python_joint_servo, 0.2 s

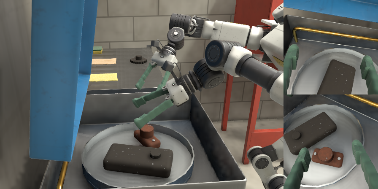R joints 138 27 -79 96 -58 -12 111, 762 -13 216, 52 54 -66, 72 -69 0, 85. L joints 142 40 -84 105 -69 -42 144, 823 245 246, 87 -2 -50, -2 -100 0, 124. Torso joints 188. Camera 875 1054 671, -7 -91 -41, -100 8 -1
right.servo_j([2.408, 0.472, -1.379, 1.676, -1.020, -0.203, 1.930])
right.gripper.move(0.085)
left.servo_j([2.475, 0.703, -1.467, 1.836, -1.201, -0.726, 2.508])
left.gripper.move(0.124)
torso.move(0.188)

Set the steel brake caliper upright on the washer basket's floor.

right.servo_j([2.447, 0.484, -1.382, 1.682, -1.040, -0.182, 1.962])
left.servo_j([2.474, 0.703, -1.467, 1.834, -1.199, -0.726, 2.507])
